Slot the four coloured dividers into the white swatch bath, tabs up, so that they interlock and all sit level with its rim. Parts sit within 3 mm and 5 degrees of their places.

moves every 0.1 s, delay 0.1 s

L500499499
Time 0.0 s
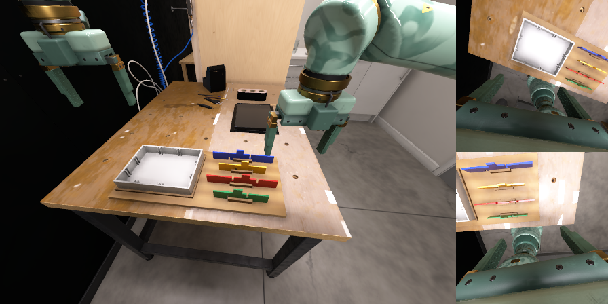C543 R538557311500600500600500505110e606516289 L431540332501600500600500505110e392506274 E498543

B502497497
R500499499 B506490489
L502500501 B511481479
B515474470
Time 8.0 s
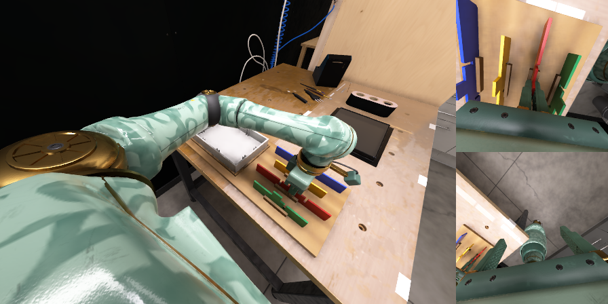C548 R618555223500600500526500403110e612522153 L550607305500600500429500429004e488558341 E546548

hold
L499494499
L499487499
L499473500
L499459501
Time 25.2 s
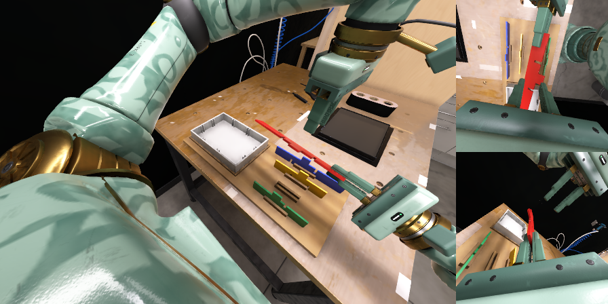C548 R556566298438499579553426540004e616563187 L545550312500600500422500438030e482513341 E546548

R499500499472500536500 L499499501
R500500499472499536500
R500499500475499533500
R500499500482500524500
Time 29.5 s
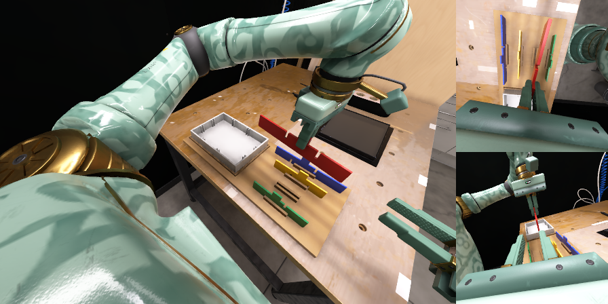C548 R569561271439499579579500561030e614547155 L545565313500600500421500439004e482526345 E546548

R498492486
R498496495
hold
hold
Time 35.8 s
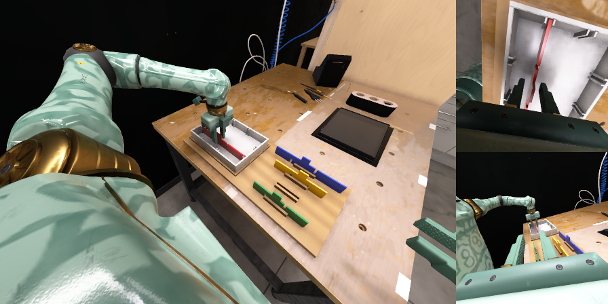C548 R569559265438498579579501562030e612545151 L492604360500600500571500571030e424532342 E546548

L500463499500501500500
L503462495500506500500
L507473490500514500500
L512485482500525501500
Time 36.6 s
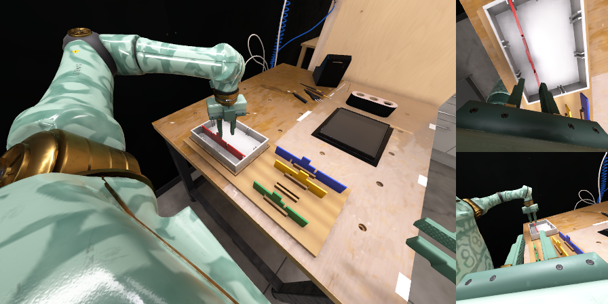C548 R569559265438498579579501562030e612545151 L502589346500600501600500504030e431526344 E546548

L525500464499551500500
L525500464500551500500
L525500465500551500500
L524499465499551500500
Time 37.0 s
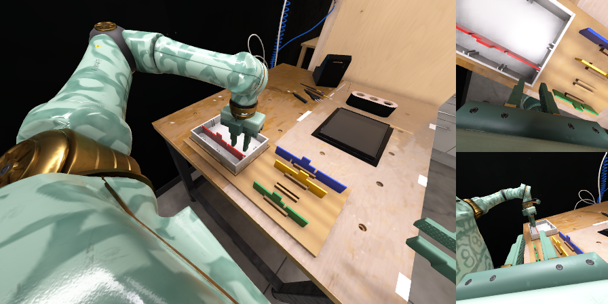C548 R569559265438498579579501562030e612545151 L513589330500600501574501433030e444524347 E546548

L524500464499550500500
L525500464499550500500
L525500465499551500500
L524500465500551500500
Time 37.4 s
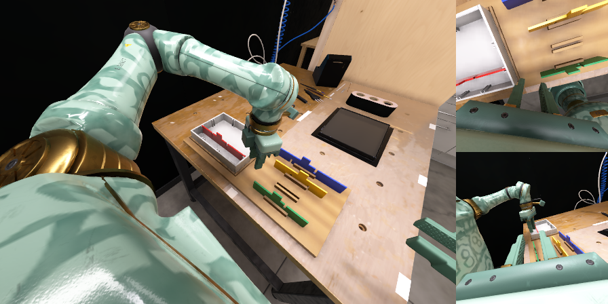C548 R569559265438498579579501562030e612545151 L524589315499600500507500400030e461525348 E546548

L524500465500550500500
L523502467499547500500
L520506471499541500500
L514508479499530499500
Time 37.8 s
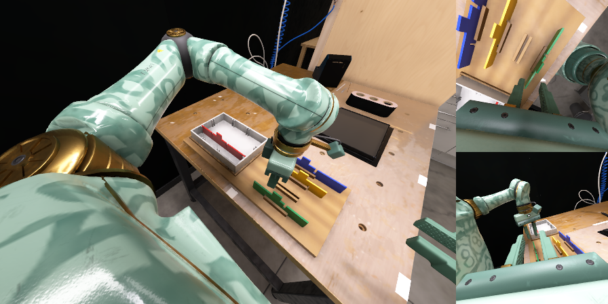C548 R569559265438498579579501562030e612545151 L534590301499600500441500419030e479529346 E546548

L508508489499517499500
L503506496500507499500
L500504499
hold
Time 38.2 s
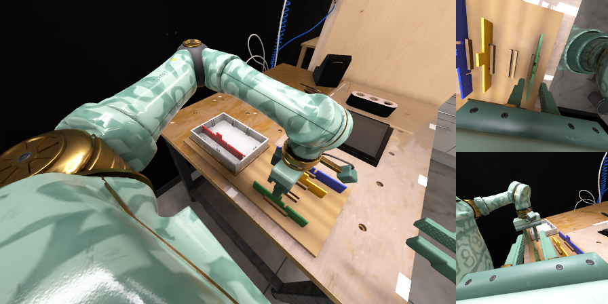C548 R569559265438498579579501562030e612545151 L536593298500600500429500430030e482532345 E546548

hold
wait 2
L500503499500499500500
L500507498500499500503
L500515499500499500500
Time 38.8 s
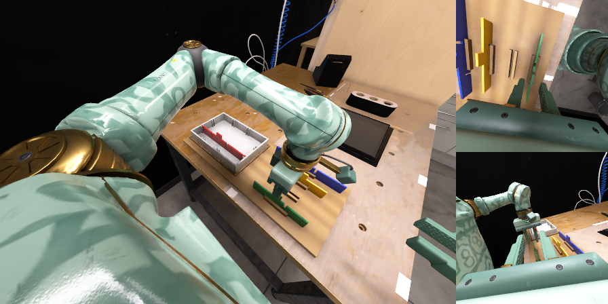C548 R569559265438498579579501562030e612545151 L536594298500600500430500429030e483533345 E546548

L500522499500499500492
L500525499
L500523500500500500494
L500516500
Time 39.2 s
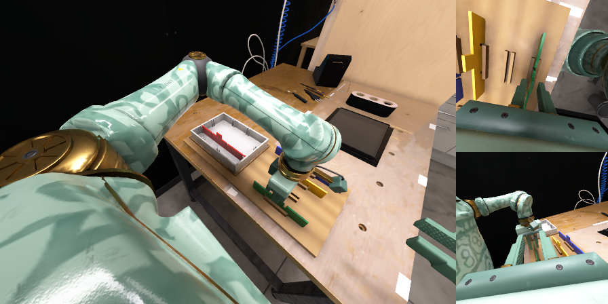C548 R569559265438499579579501562030e612545151 L536604298500600500430500428016e483540345 E546548

L500508500
hold
hold
L500500500500500500484
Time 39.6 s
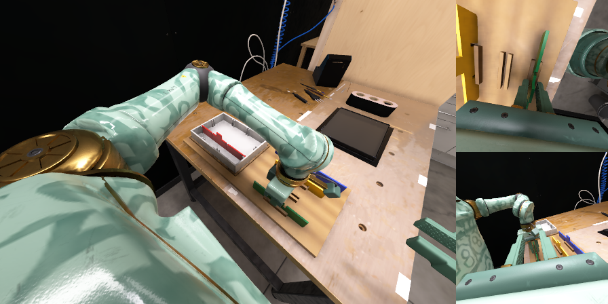C548 R569559265438498579579501562030e612545151 L536607298500600500430500428016e483542345 E546548

hold
hold
hold
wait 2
L499495500
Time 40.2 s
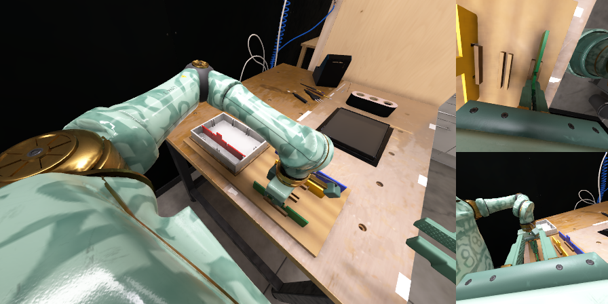C548 R569559265438498579579501562030e612545151 L536607298500600500430500429004e483542345 E546548

L499487500
L500472500
L499459500
L497453502500498500500
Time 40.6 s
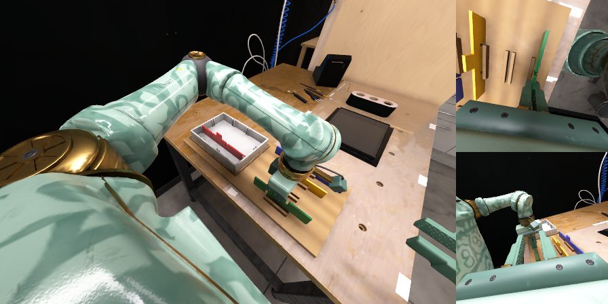C548 R569559265438498579579501562030e612545151 L536596298500600500430500428004e483533345 E546548

L495454506500496500500
L489466517500490501500
L481481530500482501500
L474492542500475500500
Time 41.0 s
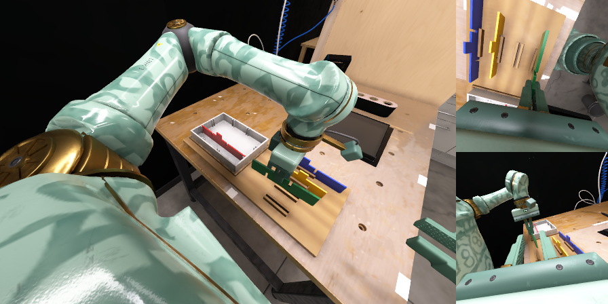C548 R569559265438498579579501562030e612545151 L531581305500600500442500418004e472523347 E546548

L470497549500471500500
L468499552500469500500
L467500553500469501500
L467500554501468501500
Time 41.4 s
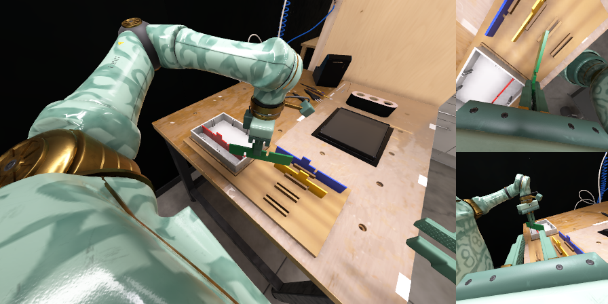C548 R569559265438498579579501562030e612545151 L518581327500600499483499401004e449524348 E546548

L467500554501468501500
L467500554501468500500
L467500553500468500500
L467500553500469501500
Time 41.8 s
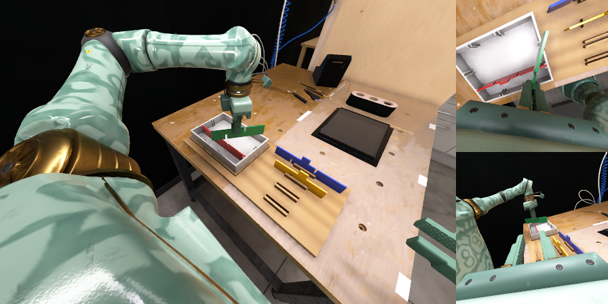C548 R569559265438498579579501562030e612545151 L504581350501600499530499405004e432528344 E546548

L468500552501469501500
L472501547501472500500
L476503539501477500500
L484506526501485501500
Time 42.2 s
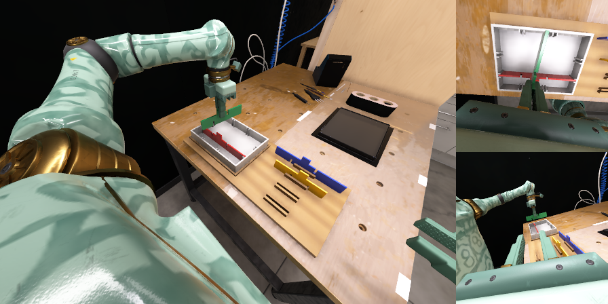C548 R569559265438499579579501562030e612545151 L492582369501600499565499424004e425530342 E546548

L491509514501492501500
L496508505
L499505501
L500503500
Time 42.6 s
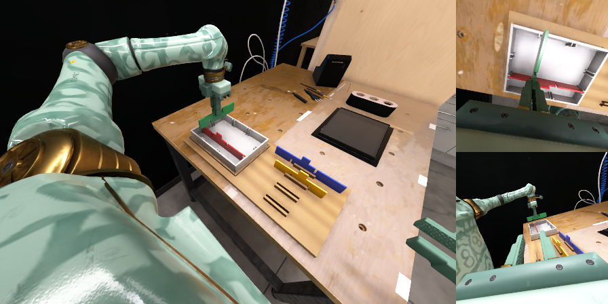C548 R569559265438498579579501562030e612545151 L490585373500600500571500429004e425532342 E546548

hold
hold
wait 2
L500501499502500499500
L501504500503500497500
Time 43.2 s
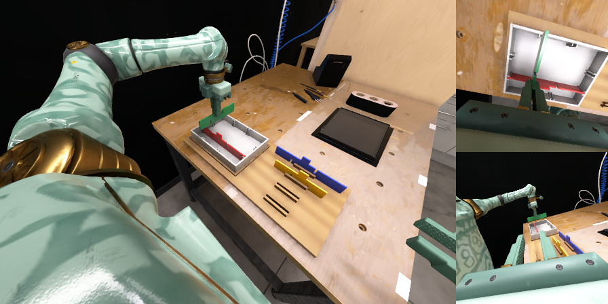C548 R569559265438498579579501562030e612545151 L490585373500600500570500429004e424532342 E546548

L502510500503500497500
L501516500503500497500
L501518499
L500517499
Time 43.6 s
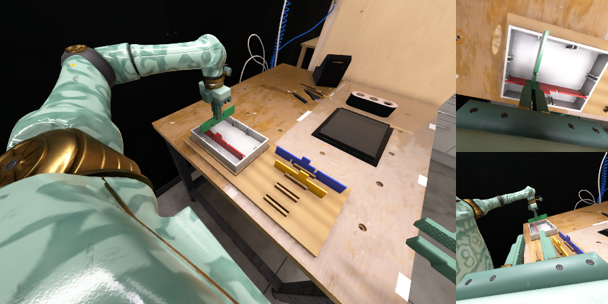C548 R569559265438498579579501562030e612545151 L490591373504600505570500429004e422534341 E546548

L500513500
L500509500
L499506499
L498506498
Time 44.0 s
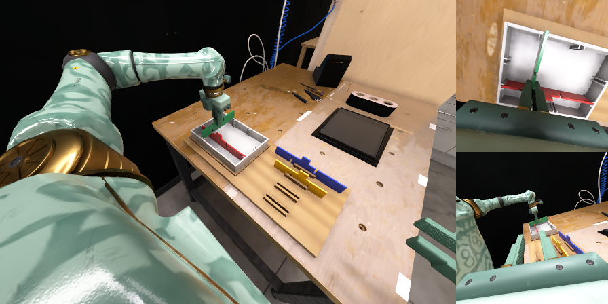C548 R569559265438499579579501562030e612545151 L490596373504600505570500429004e422535341 E546548

L499509499499500502500
L500512500497500503500
L500514500497500503500
L500514500498500503500
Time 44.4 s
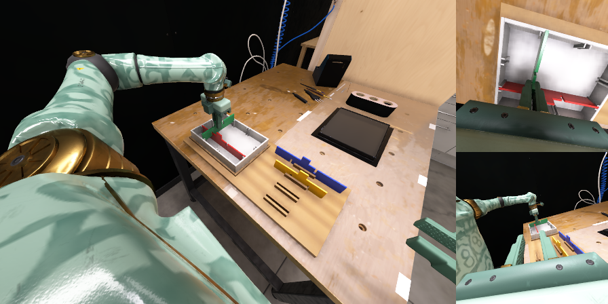C548 R569559265438498579579501562030e612545151 L490601373502600502570500429004e425536342 E546548

L501511500
L501509500
L500506500
hold
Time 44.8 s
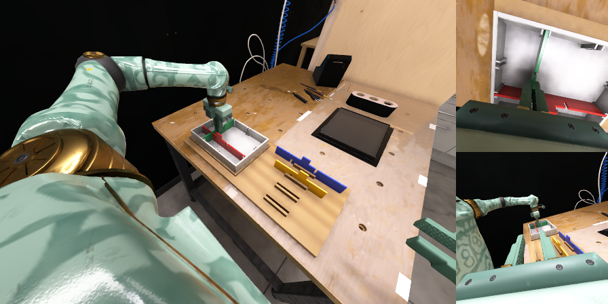C548 R569559265438499579579501562030e612545151 L490606373499600501570501429004e427537343 E546548

hold
L500501500500500500526
hold
hold
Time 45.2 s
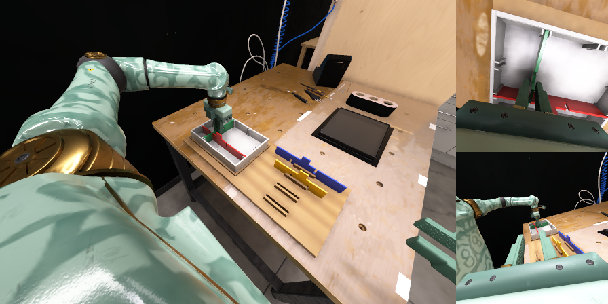C548 R569559265438498579579501562030e612545151 L490606373499600500571501429030e427537343 E546548

L500499499500500499500
L499496499
L499490500
L500478500
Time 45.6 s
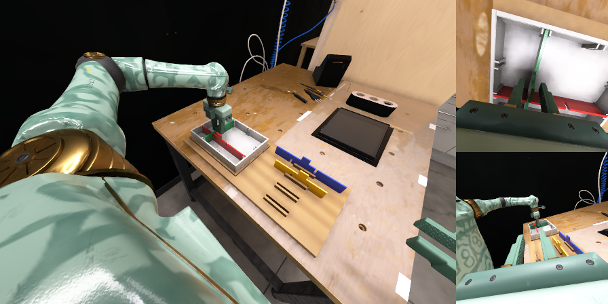C548 R569559265438498579579501562030e612545151 L490604373500600500570500429030e426537343 E546548

L501463499
L505462496500503500500
L514473491500509501500e510488504
L527485485500516501500e520488507
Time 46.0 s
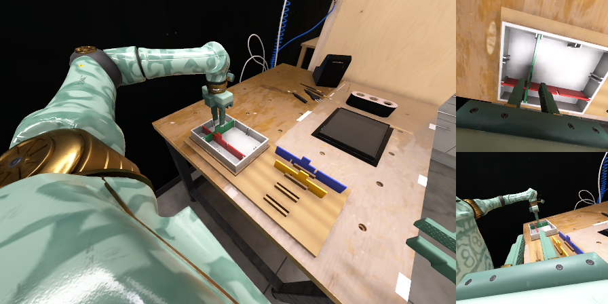C548 R569559265438498579579501562030e613545151 L493591372500600500566501425030e427532343 E546548

L541494478500523501500
L549499471499528500500
L552500469499531500500
L553499469500532500500
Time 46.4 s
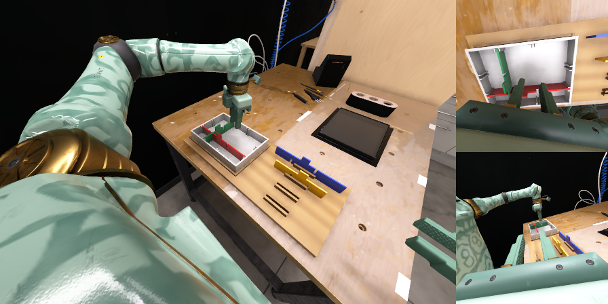C548 R569559265438498579579501562030e612545151 L513589361499600500532500405030e443530348 E546548

L554499469500532499500
L554500469500532499500
L554500469500532499500
L554500469499531500500
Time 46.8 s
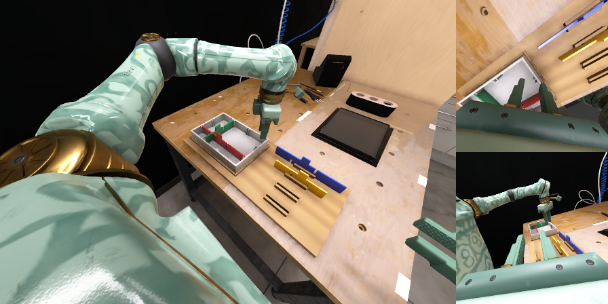C548 R569559265438499579579501562030e612545151 L537589347499600500484500401030e465530349 E546548

L554499469499531500500
L553501470500531499500
L550504472500529498500
L540506478500523499500
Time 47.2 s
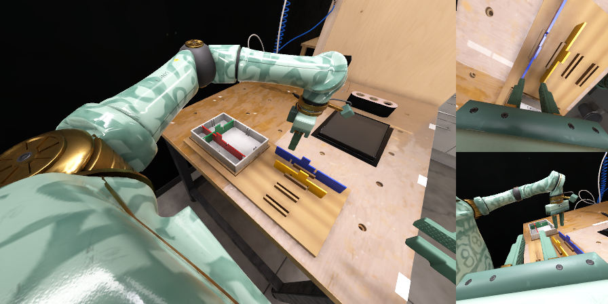C548 R569559265438498579579501562030e612545151 L560590335499600500442499418030e489533343 E546548

L527507485500516499500
L514507492500509499500
L505505498
hold
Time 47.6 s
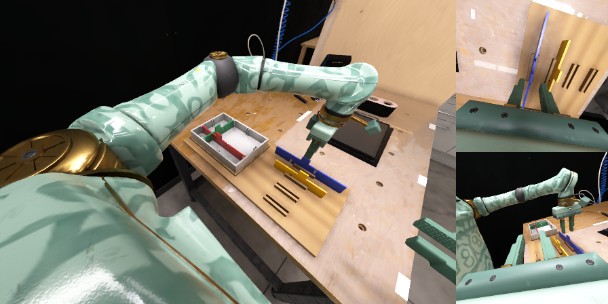C548 R569559265438498579579501562030e612545151 L567593330499600499430499429030e496536339 E546548

hold
L500500500
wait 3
L499502500500501499500
L499506500501501499500
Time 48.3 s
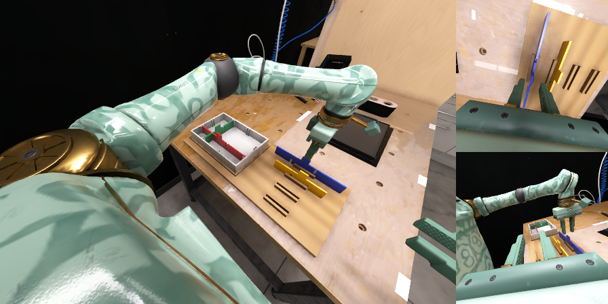C548 R569559265438498579579501562030e612545151 L568594330500600500430499429030e496537340 E546548

L500515500e500506500
L500522500500500500492e501510500
L500525500
L500524500500500500494
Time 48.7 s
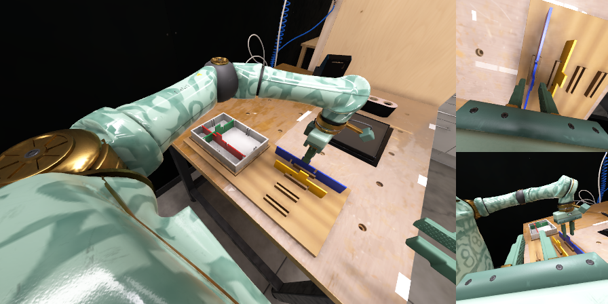C548 R569559265438498579579501562030e612545151 L567601330500600500429500429022e496541340 E546548

L500516499
L499508499
hold
hold
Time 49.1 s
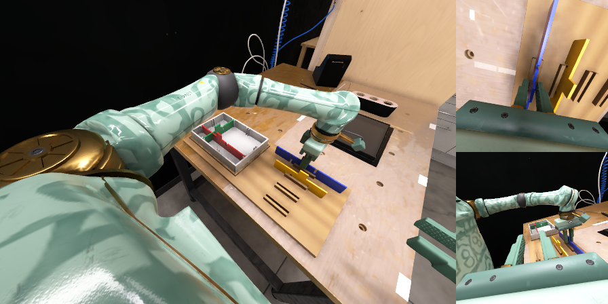C548 R569558265438498579579501562030e612545151 L567607330500600500429500429016e496543339 E546548

hold
L500499500500500499484
hold
L500500500500500500500
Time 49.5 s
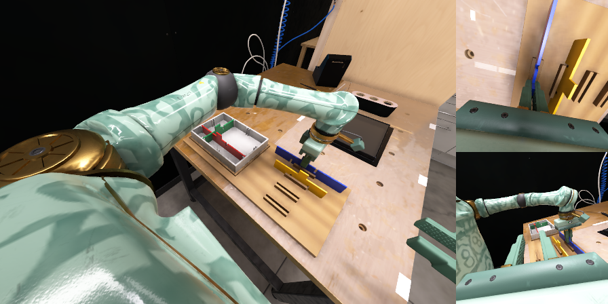C548 R569559265438498579579501562030e612545151 L567607330501600500429501429004e496544339 E546548

hold
hold
hold
L499495500
L499487500
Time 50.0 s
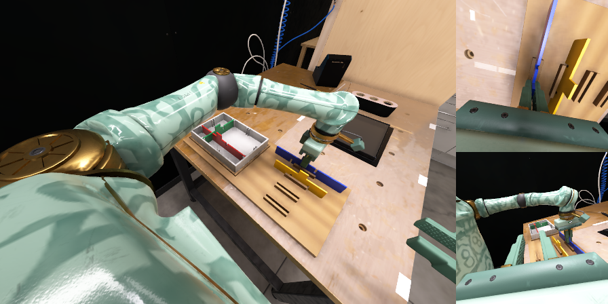C548 R569559265438498579579501562030e612545151 L567606330500600500429500429004e496543339 E546548

L500472499
L499458500
L497452501
L492454504
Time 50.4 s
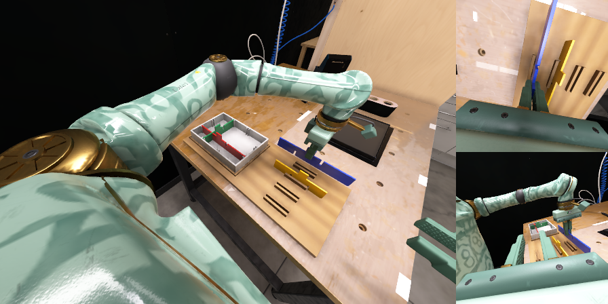C548 R569558265438498579579501562030e612545151 L567591331501600500429501429004e495534340 E546548

L481467511
L470481519
L459491527
L451497532
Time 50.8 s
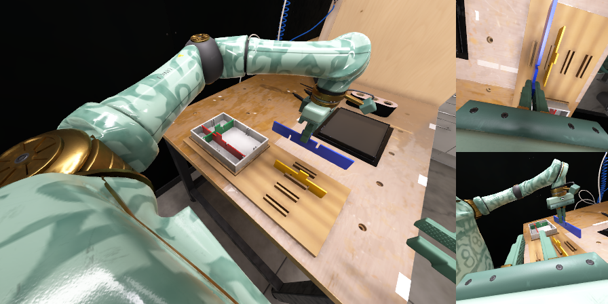C548 R569559265438498579579501562030e612545151 L555581338501600500429501429004e483529345 E546548

L447500533
L446500533
L446500534
L447500534
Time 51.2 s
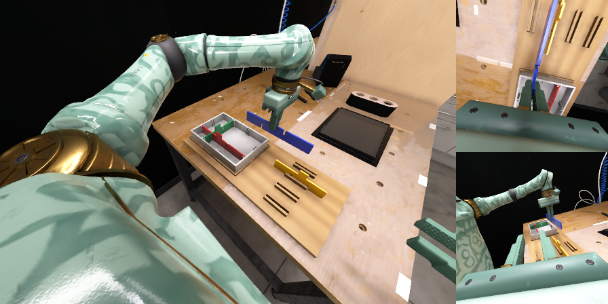C548 R569559265438498579579501562030e612545151 L533581352501600500429501429004e460531349 E546548

L447500534
L447500533
L452502530
L460504525
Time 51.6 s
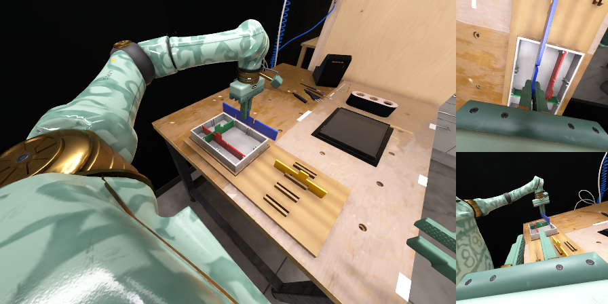C548 R569558265438498579579501562030e612545151 L511581366501600500429501429004e441533348 E546548

L473506517
L485507510
L493507504
L498506501
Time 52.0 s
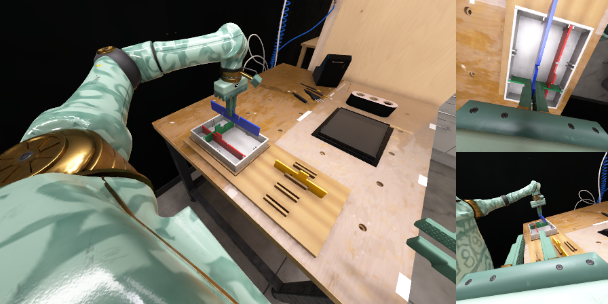C548 R569559265438498579579501562030e612545151 L503584371500600500429500429004e435535346 E546548

hold
L500501500
hold
hold
hold
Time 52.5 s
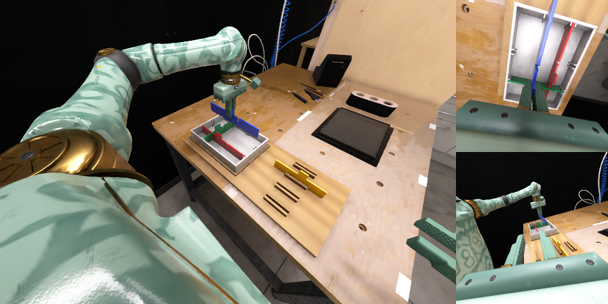C548 R569559265438498579579501562030e612545151 L503585371500600500429500429004e435536346 E546548

L500501498499500499500
L500504497498500498500
L500510497498500498500
L500516498498500498500
L500518498
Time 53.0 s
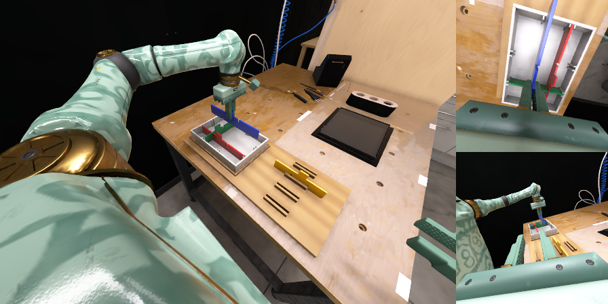C548 R569559265438498579579501562030e612545151 L503588371503600498429500429004e434538346 E546548

L500517499
L500513499
L500508500
L500506500
